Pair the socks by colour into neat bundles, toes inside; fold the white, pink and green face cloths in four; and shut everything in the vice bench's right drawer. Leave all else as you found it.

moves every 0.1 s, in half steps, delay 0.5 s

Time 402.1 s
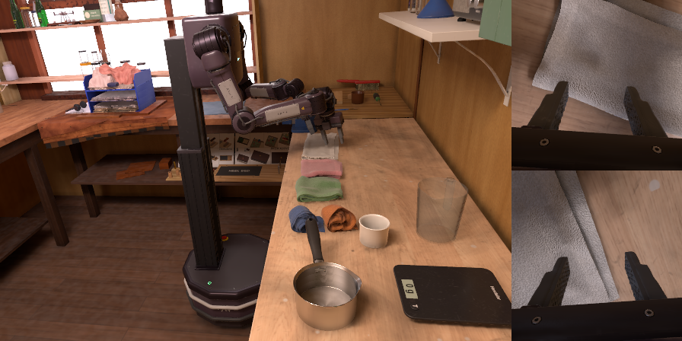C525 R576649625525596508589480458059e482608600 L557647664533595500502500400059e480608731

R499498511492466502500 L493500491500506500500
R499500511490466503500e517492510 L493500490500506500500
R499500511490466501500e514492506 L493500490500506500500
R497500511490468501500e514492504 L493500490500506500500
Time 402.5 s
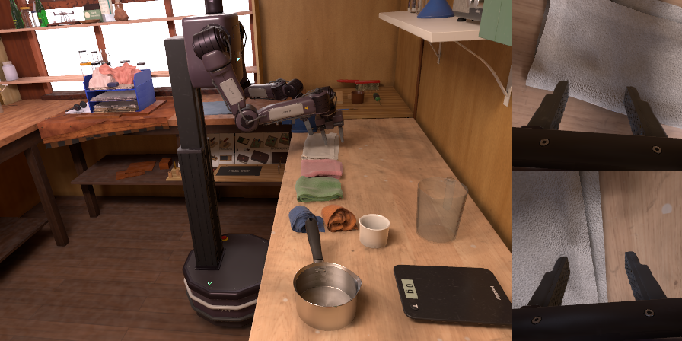C525 R576649627521597509597481484059e486606603 L555648662532595498496500400059e479609731

R499498513490468501500e513492503 L493500490500506500500
R500498515490466501500e515492500 L493500490
R497500513490466501500e514492498 L493502490500504500500
R497502513490466501500e512494497 L493502490500506500500
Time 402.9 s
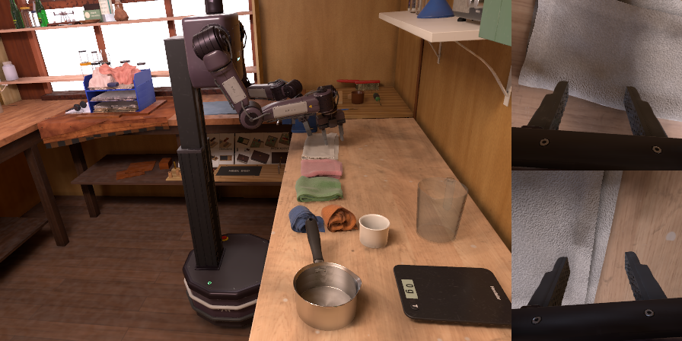C525 R576649629517598508598482508059e489605604 L554648660532595497492500400059e479609730

R497500513491466498500e513494496 L493502490
R497498513491466498500e513494496 L495502489499504498500
R499500513492466500500e512494497 L495502489499504498500
R497500513494466500500e512494497 L495502491500504500500
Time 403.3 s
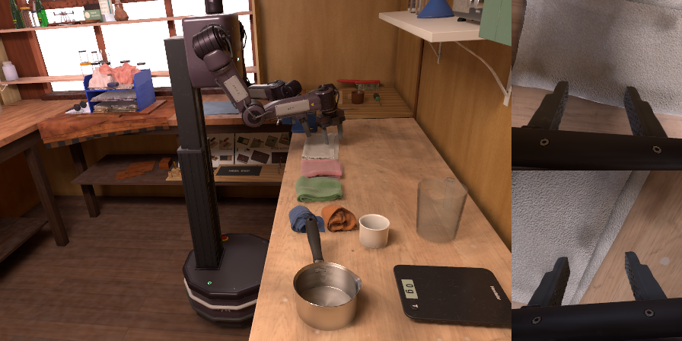C525 R576649633515599503591485537059e492603605 L553648658532595496487500401059e479609729

R497500513494466500500e510496499 L495502489500504500500
R498502515494464502500e513494501 L495502489500504500500
R498504515497464503500 L497504488
R498506515497464503500 L497506488500504500500
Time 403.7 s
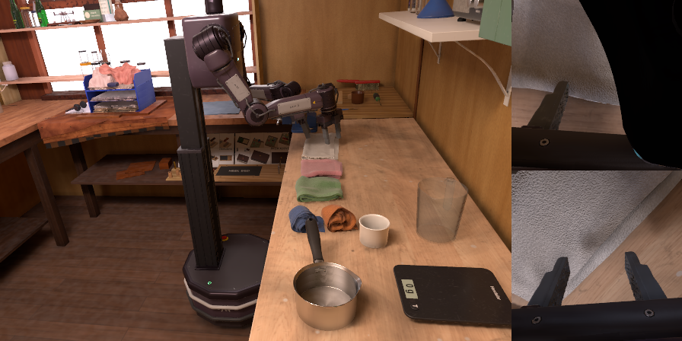C525 R576650636515599500578488561059e494602605 L552649655532595494484500401059e479609729

R496510516495464504500e513492501 L497510488
R496512514495464505500 L497514488500502500500
R494516514495464505500 L499514488500502500500
R494516514493466506500 L499514488
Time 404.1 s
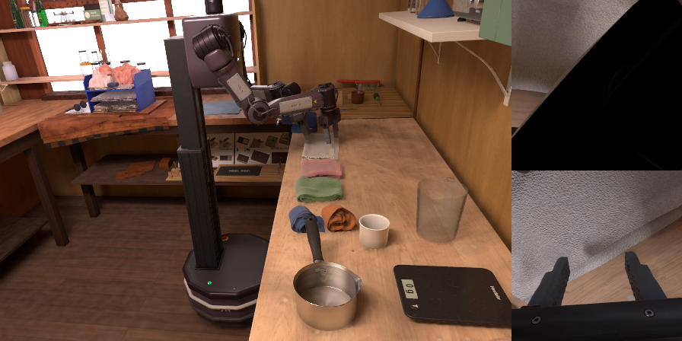C525 R576651639513599500559492581059e496601605 L552650653532595494482500402059e480609728

R494512510495476505500 L498510492500502500500
R498504507499486502500 L499506496
R497502503498492501500
L498500499
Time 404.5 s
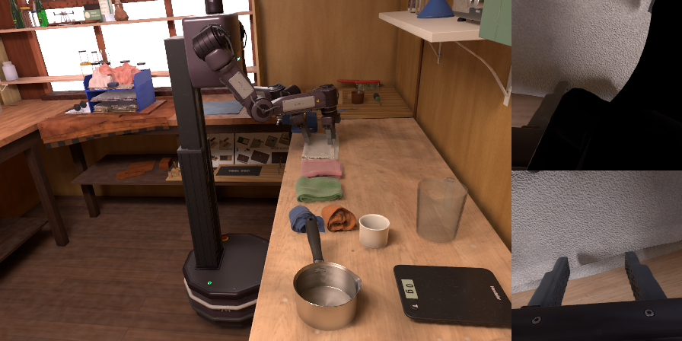C525 R576654643510600500534497594059e499599606 L552653651531595493479500402059e481609727

hold
hold
hold
hold
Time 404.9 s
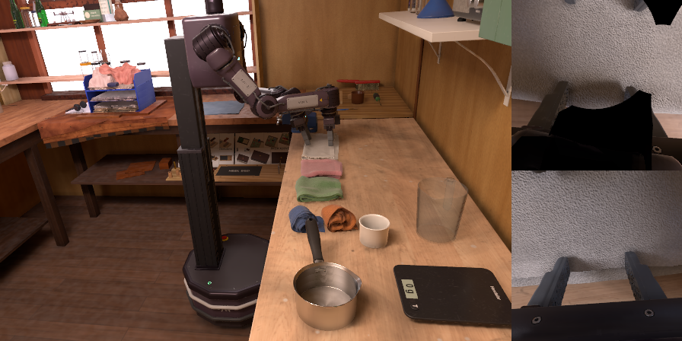C525 R576656644507600498521500598059e502597606 L552655650531595493479500402059e481609726

R496502499 L498502499
R496504499 L499506498
R498506499 L502508499
R498506501 L502506499
R498506501 L499506498
R498508499 L499508498
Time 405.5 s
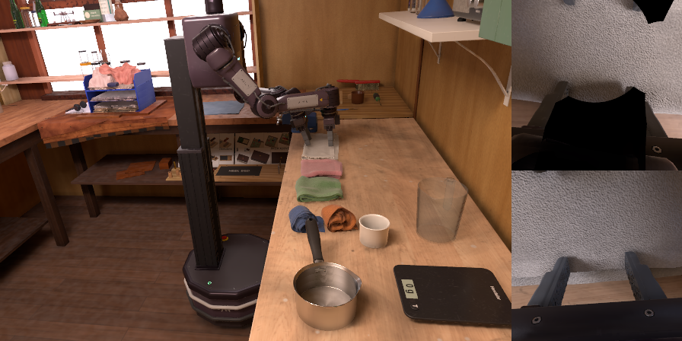C525 R576656644507600498521501598059e502597606 L552655649531595493479500402059e481609726

R498508499 L500508500
R498508499 L500508500
L500506500
R498506499501500502494 L500504500500500500494
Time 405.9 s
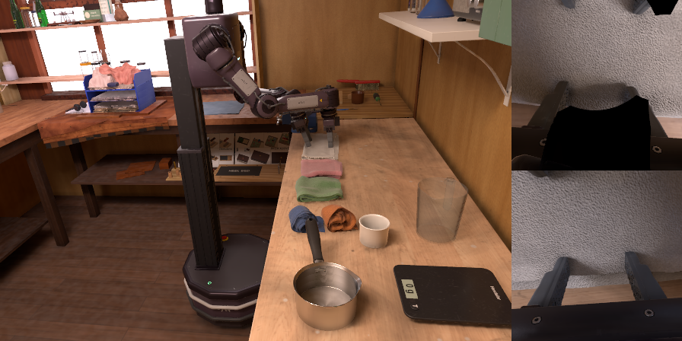C525 R576658644507600498521501598059e502597605 L553657649531595493479500402059e481610726

L500506500
hold
hold
L501506502
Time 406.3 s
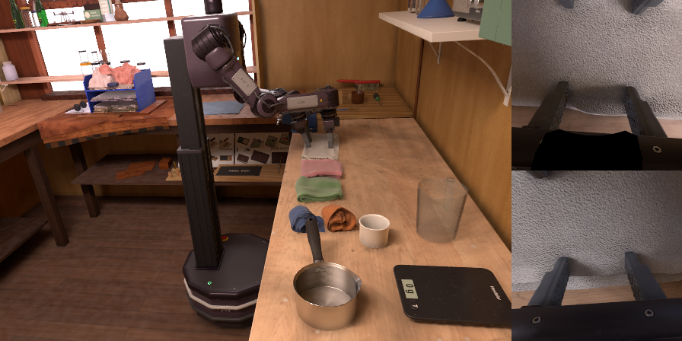C525 R576658644508600498521501598059e503596604 L553658649532595493479500402058e481610725

hold
R498506499500502500492 L500506500500500500492
hold
hold
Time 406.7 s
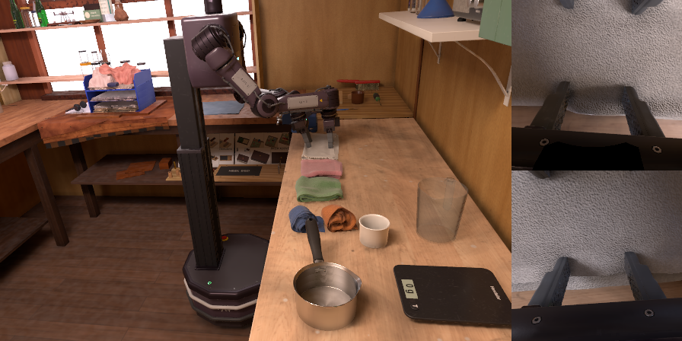C525 R576658644507600498521500598053e503596604 L553658649532595493479500402053e481610725

R498508499500500500500 L498508501
R497508497500500500492 L498508501500500500493
R497506497
hold
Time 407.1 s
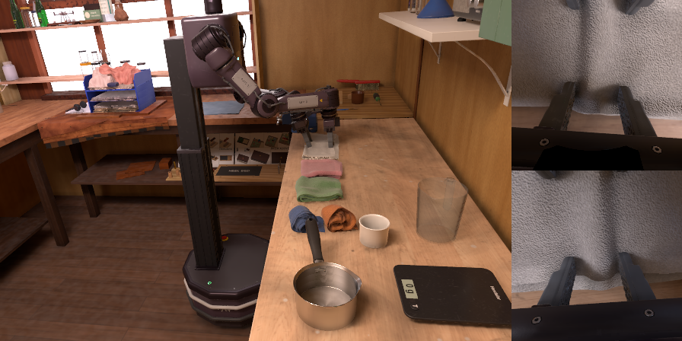C525 R576658644507600498521500598046e503596604 L553658649532595492479499402045e481610725

hold
R497508497500500500493 L498508501502500501492
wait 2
L498508501500500500500
R496506499500500500492 L498508501500500500491
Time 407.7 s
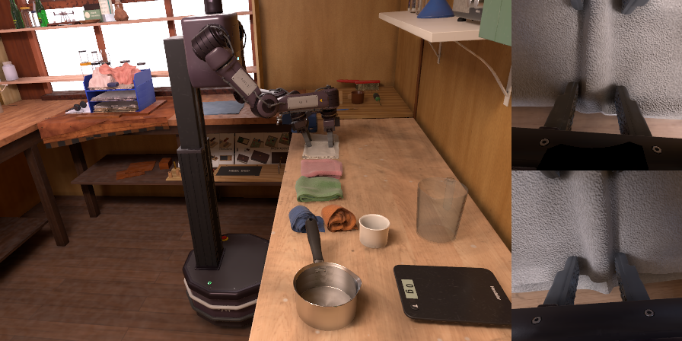C525 R576658644507600498521500598038e503596604 L553658649532594492479499402039e481610725

R496508499
hold
L499510502
R495508497501502502490 L499508502500500500492
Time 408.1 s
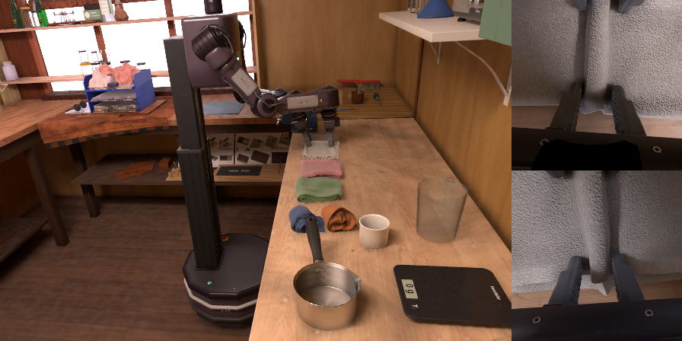C525 R576658644508600498521500598032e503596604 L553658649532595493479500402031e481610725

R497508497501502502490
R497508497499500502492 L498508501501500502491
hold
R497508497500500500500
hold
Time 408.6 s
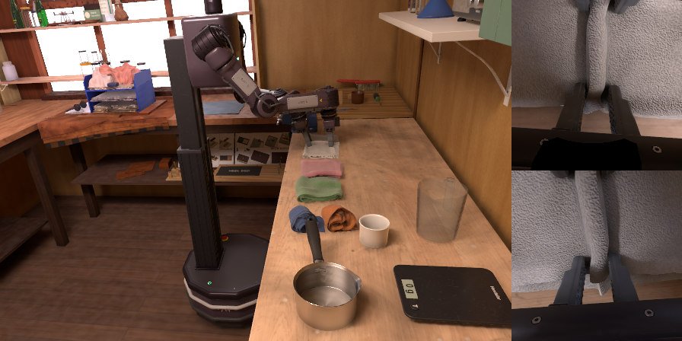C525 R576658645508600498521500598019e503596604 L553658649532594492479499402019e481610725

R496508495500500500493 L498510499502500499494
R496508495500500500493
R496508495498500501493 L496508501500502500495
L498508499501502502495
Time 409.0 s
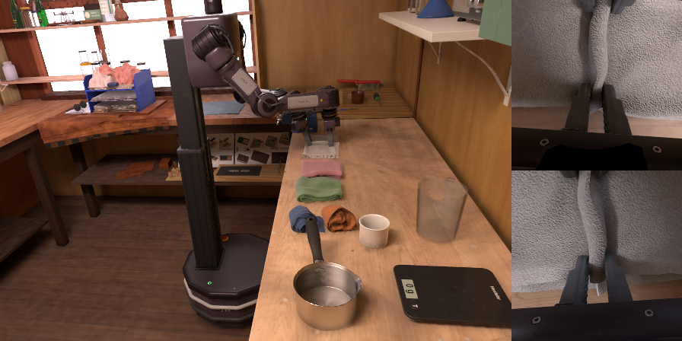C525 R576658645507600498521500598017e503596604 L553658649532595492479499402013e481610725

L498510499501500502495
hold
hold
R495506495
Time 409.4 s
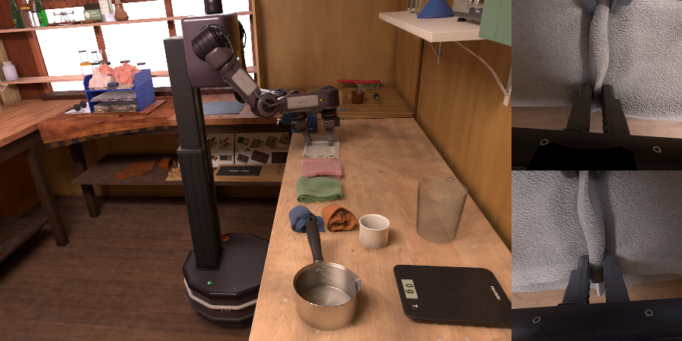C525 R576658645508600499521500598013e503596604 L553658649532594493479500402010e481610725

hold
R496508495 L496508499
R496508495501502502500
hold
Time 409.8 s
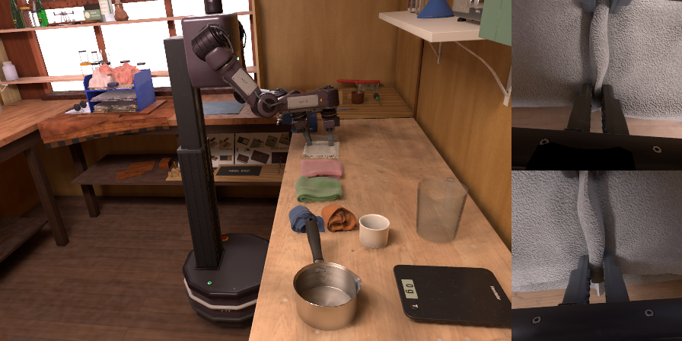C525 R576658645508600498521500598013e503596604 L553658649532595493479499402010e481610725

hold
Re494506500
Re483514505
Re475516507
Re474516505
Re476516503
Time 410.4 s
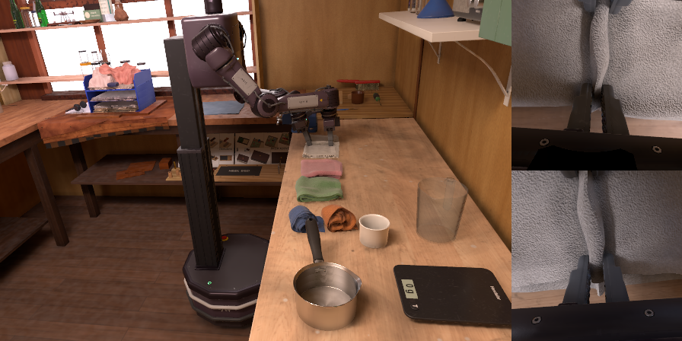C525 R576658645507600498521500598013e503596604 L553658649532595492479499402010e481610725

Re478514502
R496506495e480512502
R496500495499500498500 L498502499501500498500
R496488495499500496500 L498490499503500495500
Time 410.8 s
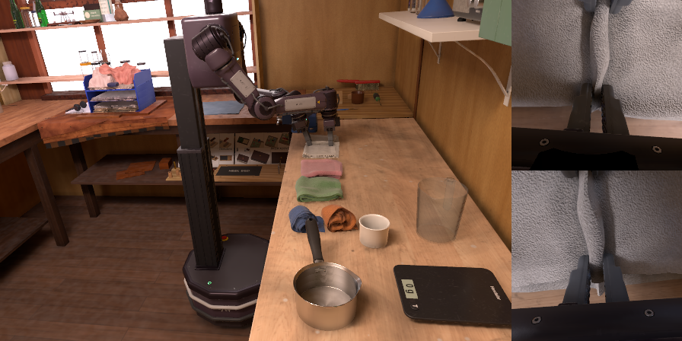C525 R576658645507600498521500598013e498599606 L553658649532595492479499402010e481610725

R498470494500500492500 L499470498502502491500
R500452494503500487500 L499452498502502485500
R498442494504502486500 L499446498506502484500
R498440494504504486500 L502444499506502484500
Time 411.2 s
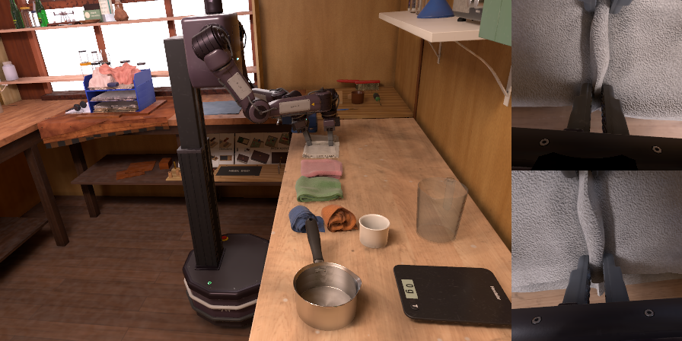C525 R576658645507600499521500598013e494602607 L553658649532594493479499402010e482610726

R502442493506506486500 L501442498506506486500
R503444489508508485500e475510501 L501442498508510485500
R503442487509512487500e475510499 L503444497508512485500
R500444485509516487500e481506499 L503446497511516487500
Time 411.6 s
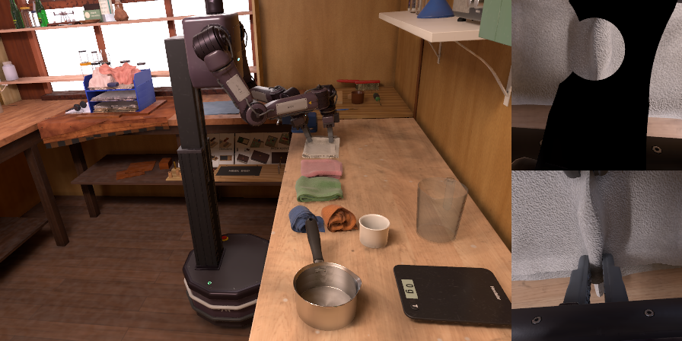C525 R576650644515599500521497598012e489604607 L554650649540591494478503403009e491606732

R499452482509520487500e487504497 L505452495511520489500
R500460477510524491500 L506458492510524491500
R497472476512528497500 L509470493510528497500
R497480476511528501500 L509480493511528501500
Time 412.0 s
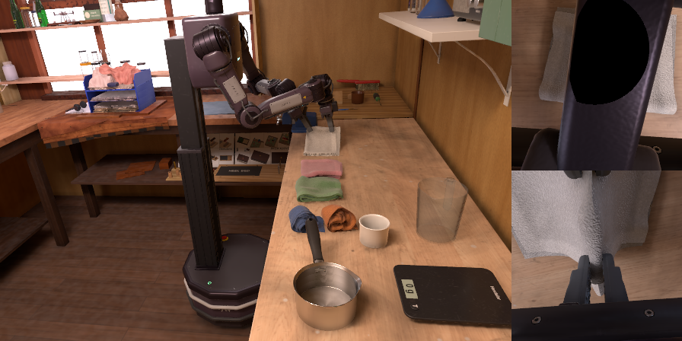C525 R577637642525597504526489596012e484606608 L555638649550586496474511404009e503600737

R495486476507526504500 L509486493509528502500
R495490476507526504500e499500496 L509488493507528504500
R495492476509526504500e497502490 L509492493507526504500
R495492476510526506500e498502494 L509494493509526504500
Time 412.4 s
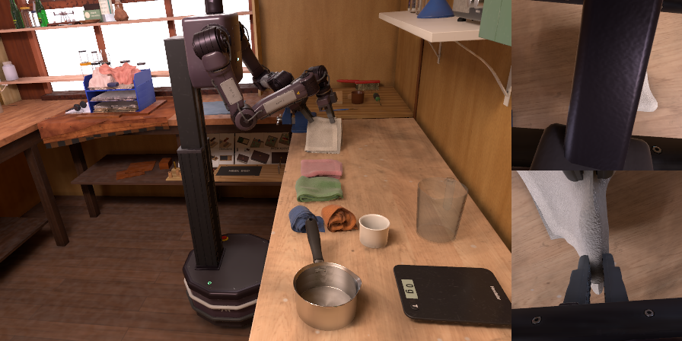C525 R577628638533594506538481591012e481607608 L556628648556583494462520410008e506598737

R495494476509526504500e501500498 L509494495511526503500
R497494476509526502500 L511496495511526503500
R497496476511526501500 L512496492511526501500
R497496476511526501500 L512496492510526499500
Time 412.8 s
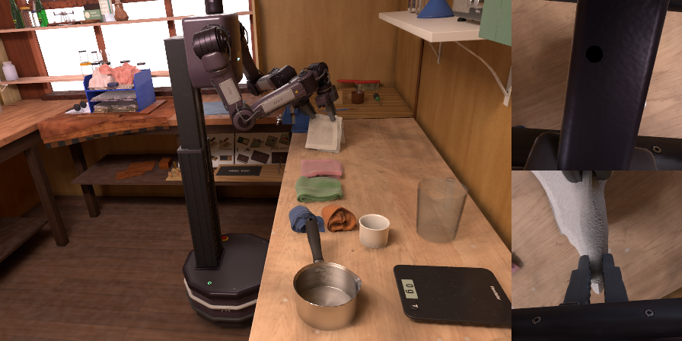C525 R577625633532595506558475577012e480608608 L559625646551585488441524423008e494605731

R498496478510526497500 L514496492512526497500
R498496478511526495500 L516498489512526497500
R498496478511524495500 L518496489513524494500
R500496477510524493500 L517496487512524492500
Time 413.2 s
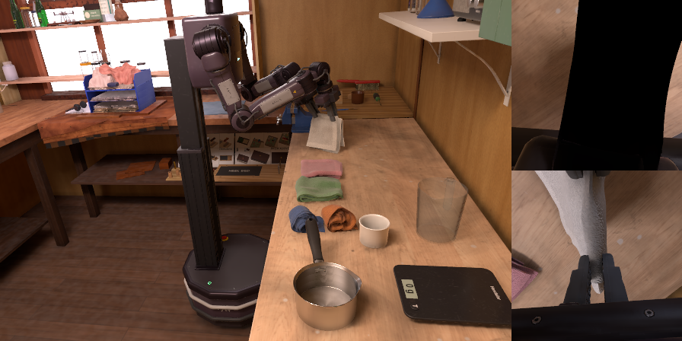C525 R576624628530595507572472564012e479608608 L562624645547587485428528436008e490608724

R500498477512524490500 L520496488512524490500
R500498479512524490500 L521498486510524491500
R501498481509522489500 L521498486509524489500
R500496479509522487500 L519498486511522489500
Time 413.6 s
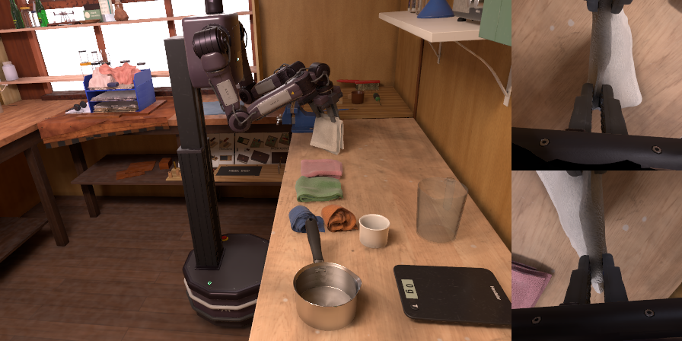C525 R576623623533594509582467546012e476609608 L565623643545588483417533454008e488610718

R498498480509522487500 L519498486511522489500
R498498480509522487500 L519500486509522487500
R499498482508522485500 L518500484508520485500
R497498482508520483500 L518498484508520485500
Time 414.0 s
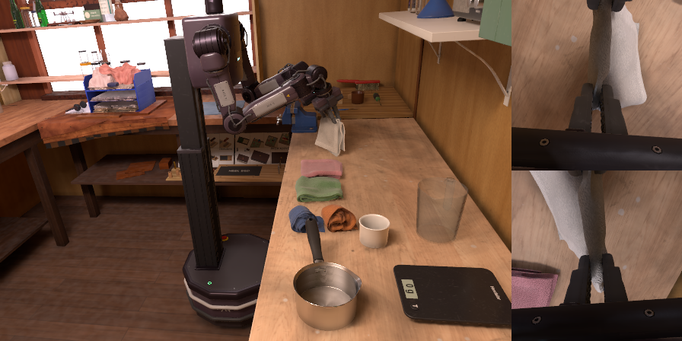C525 R577623618540591511587458527012e472610608 L570623640547586482413542474008e492609715

R497500482506518484500 L517498485508520483500
R498498484504518484500 L515500486508518483500
R499498488503514487500 L512500490504512486500
R498498492502508491500 L507500494502506491500
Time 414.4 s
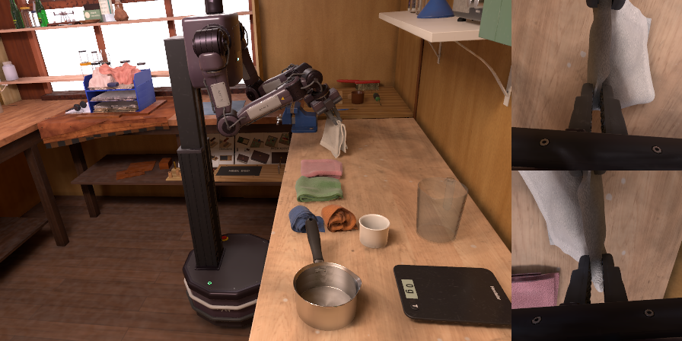C525 R577622613552585509585448506012e464611603 L575623636552583480415552494008e500606718

L502500499
hold
hold
hold
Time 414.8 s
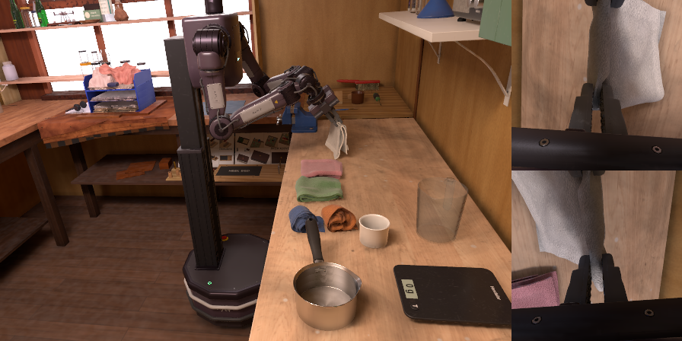C525 R577623610561579505579439493011e459612597 L579623633558578477421561508008e506603722

hold
R502502499500500500500 L502500501
R504506501 L506504500
R509514504502498499500 L509510502
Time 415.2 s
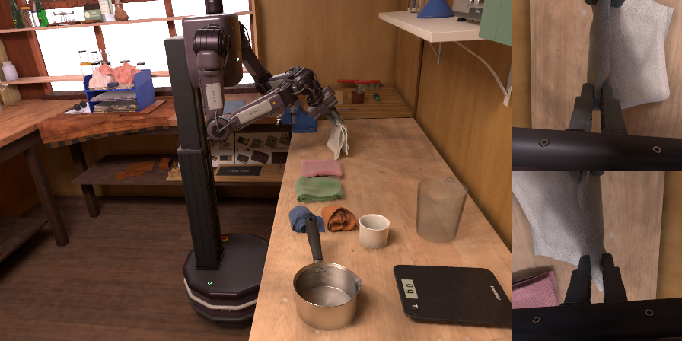C525 R577622609565576503576436490011e457611594 L580623632560576476424564511008e509601724

R510520506 L509516502
R496520507501498498500 L495518504501498498500
R479514506 L478514502
R468510505 L468508505499500498500
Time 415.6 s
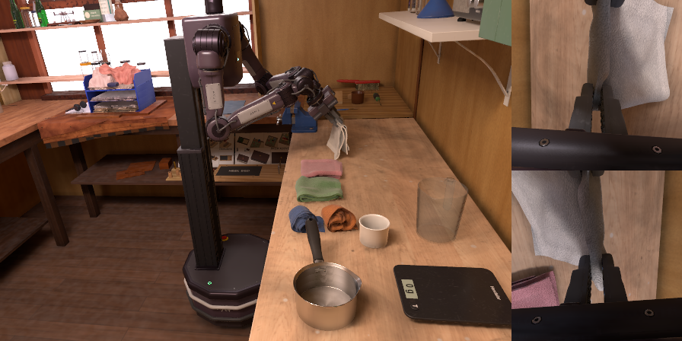C525 R578623609565576503576436490011e457611594 L581623631560576476424564511008e509601723

R466506503499500498500 L464506504499502498500
R466508505 L466508505
R471512506499500498500 L470512504499500498500
R472514504 L472514504499500496500
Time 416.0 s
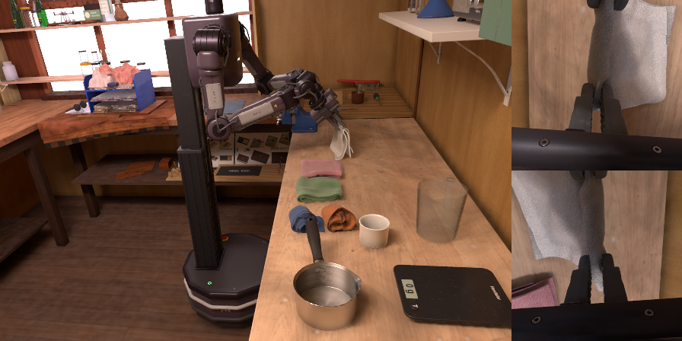C525 R578627610565576505576435490011e455611595 L581627632561576477424564510008e511599726

R470514504501500498500 L472514504
R470514504501500496500 L472514504499500496500
R472516504499500496500 L472516504501500496500
R472518504499500496500e473492487 L473516506501500496500
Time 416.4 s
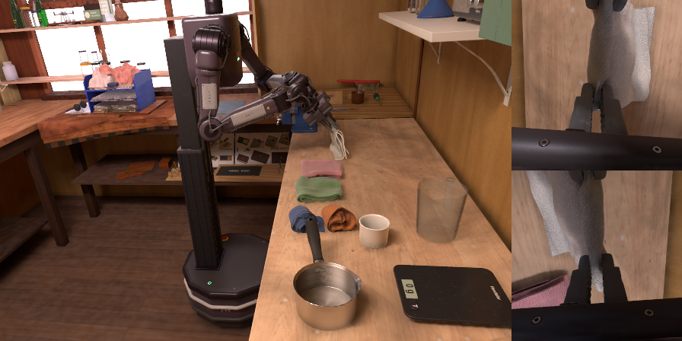C525 R572629610566575505575435490011e449611593 L575629633562575476425565510008e511598730

R474518503499500496500 L474518503
R474518505 L474518503499500498500
R474518505499500496500 L474520503499500496500
R474520503 L476520503
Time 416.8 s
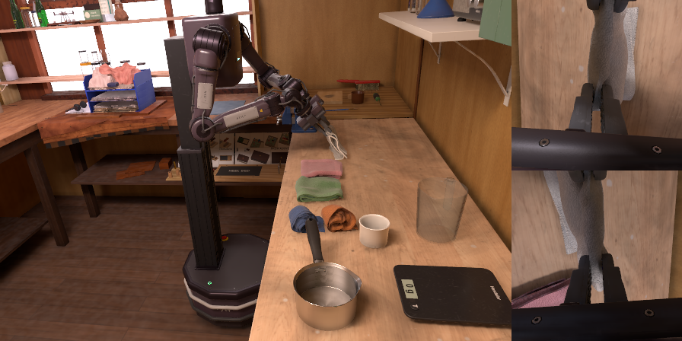C525 R566632611568573505574433490011e442609589 L569632633564573476426567510008e514594735

R476520505499500498500 L476520503501500496500
R476522505499500498500 L476522503
R478522502501500496500 L478522504499502496500
R478522504501500496500 L476522505
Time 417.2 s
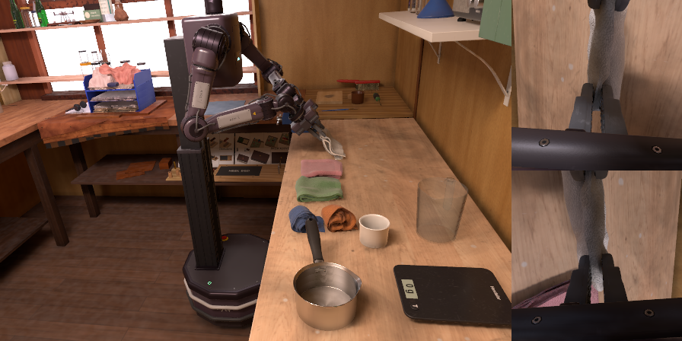C525 R560637612569572505572431490011e434606584 L563637634565572476428569509008e521588737

R478522504499500496500 L478522504499500496500
R478524504499500496500 L478524502
R480524502499500496500 L480524502501500496500
R480524502e485492504 L480524503
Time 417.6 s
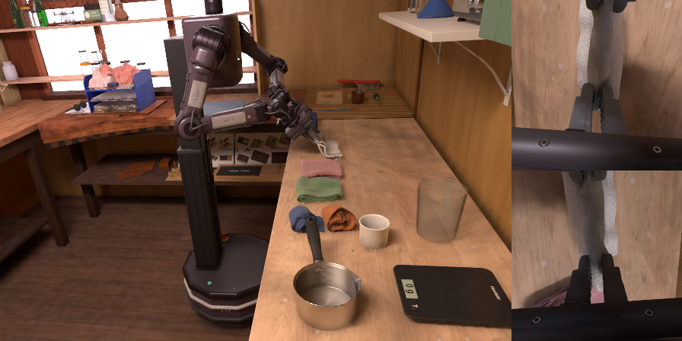C525 R555642613571570504570430490011e429604582 L558642635567570476430571509008e526584735

R478524504499500496500 L480524503
R479524506 L478524504499500496500
R480522503 L478522504
R484518502499500498500 L487518504
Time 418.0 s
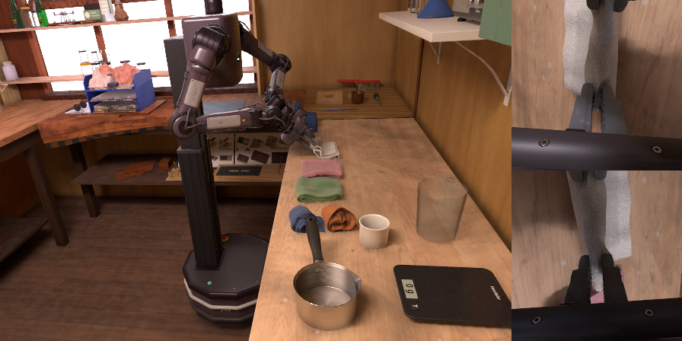C525 R551647613573569504569428490011e426602582 L554647635568568475431572509008e529581732

R490512501 L490510503
L494504502
hold
hold
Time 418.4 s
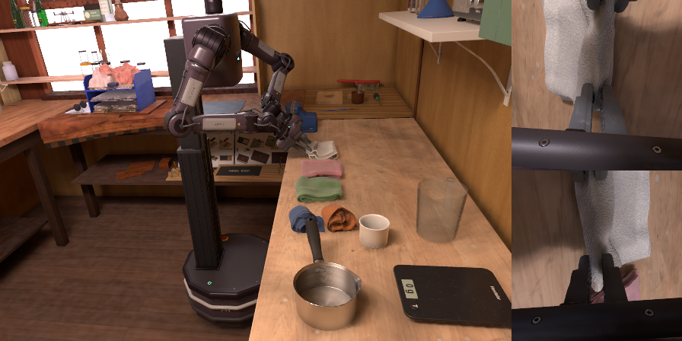C525 R546653614574567504567426491011e422600582 L549653636570566475433574509008e533579725

B499500500
B490500500
B475500500
B461500500
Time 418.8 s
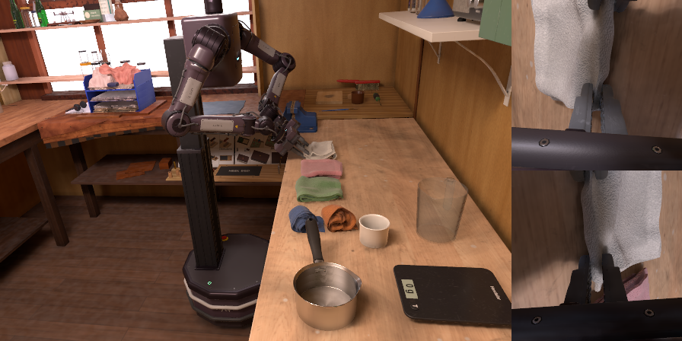C525 R545656614575566504566426491011e421600582 L548655636570566475433574509008e533579724

L484494502 B454500500
B456500500
B466500500
B483500500
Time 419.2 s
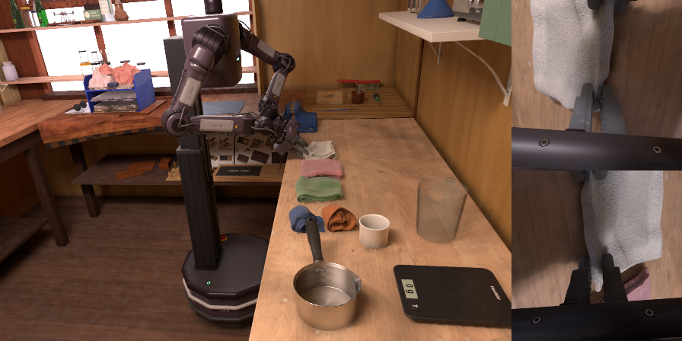C525 R543656614574567504567426491011e420600582 L546656636570567475433574509008e531579725

hold
hold
hold
hold
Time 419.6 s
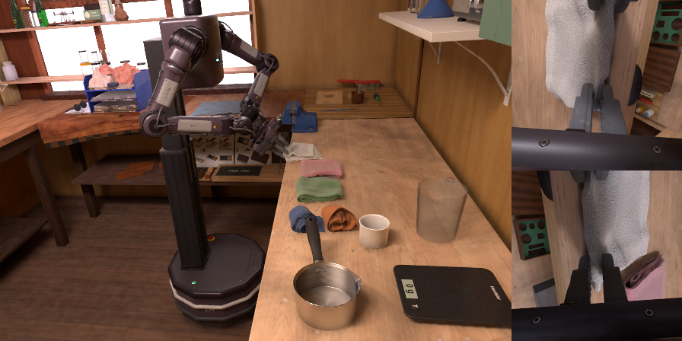C525 R519655617575566504566425491011e398600585 L522654639571566475434575509008e510579727

hold
hold
hold
R502500501
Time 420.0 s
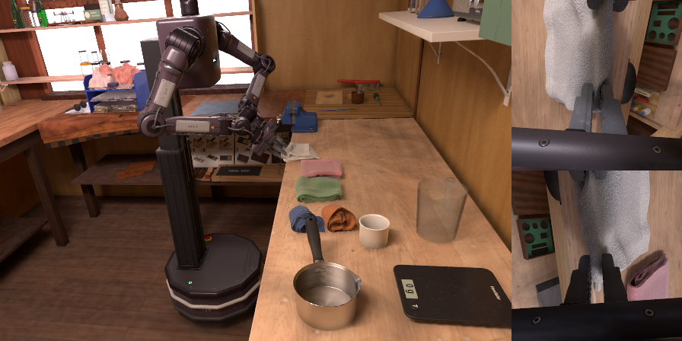C525 R522656617574567504567426491011e398600585 L525656639570567475433574509008e509580728

hold
hold
hold
R496498501499500498510 L496498501499500498505
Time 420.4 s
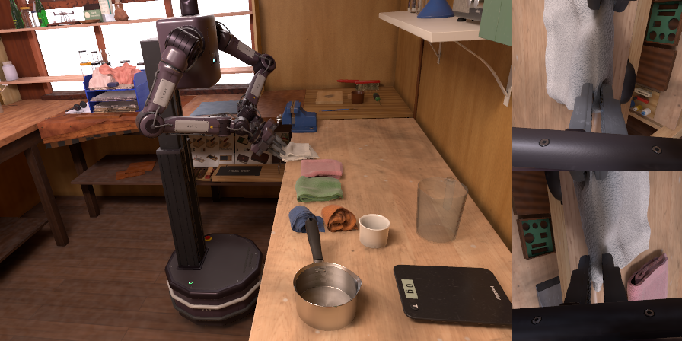C525 R520655617575566504566426491011e397600585 L523655639570566475433574509008e509580728

hold
R498500501499500498512 L498498501499500498515
R498498501
R494498502499498498516 L494500502499500498513
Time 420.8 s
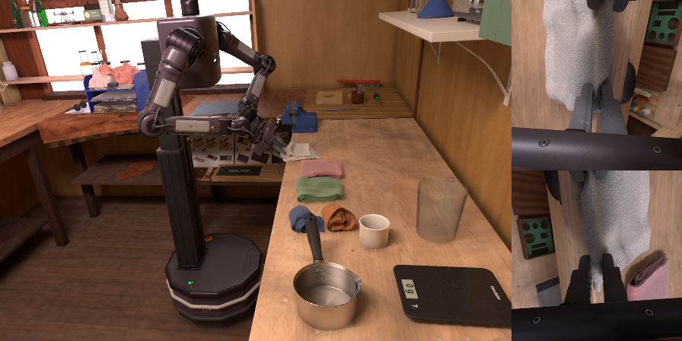C525 R521655617575566504566426491011e397600585 L524655639570567475433574509008e509580728

R487496504 L486498502
R480496503 L480496503
R476494503 L474496505
R471496502 L471496506
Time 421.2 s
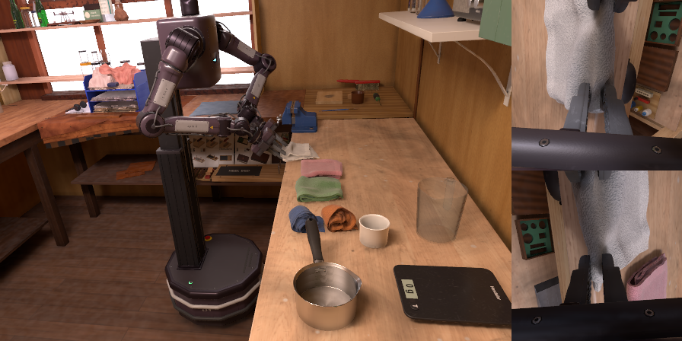C525 R521655617576565504565425491020e397600585 L524655639571566475434575509021e509579727

R470496504 L470496504
R472496504 L473496506
R480498502 L478498504
R486498502 L487498504
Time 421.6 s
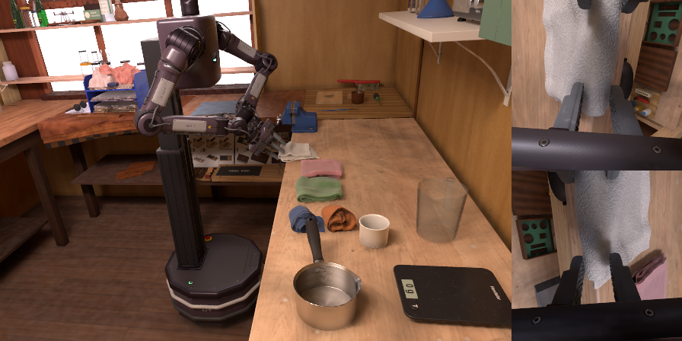C525 R517655618576565504565425492027e394597584 L520655640571565475435575509027e511577723

hold
hold
hold
hold
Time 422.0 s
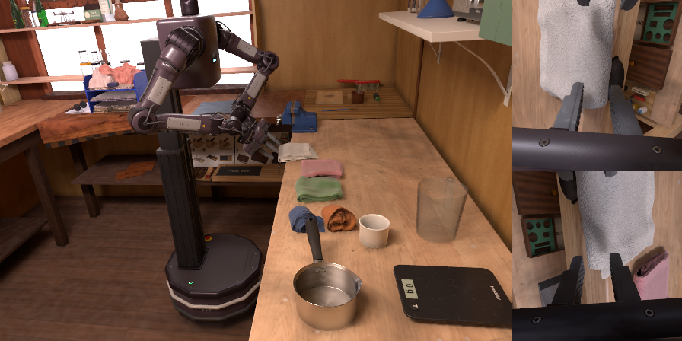C525 R511654618576565504565425492027e390594583 L515654641571565474435575509027e513575718

E499501
E485501
E460503
E428505
E397507
E372508
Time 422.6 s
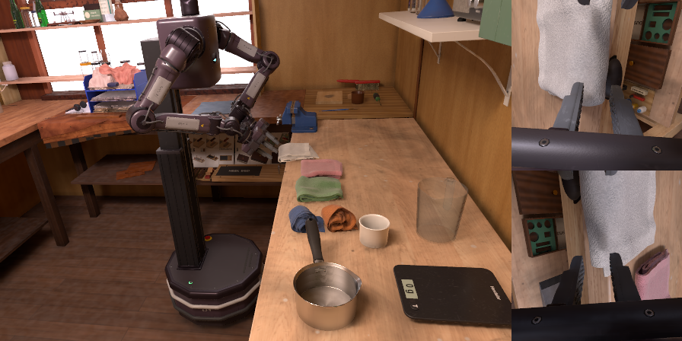C525 R511654618576565504565425492027e390594582 L514654641571565475434575509027e513575717

E355509
E349510
E353510
E367509
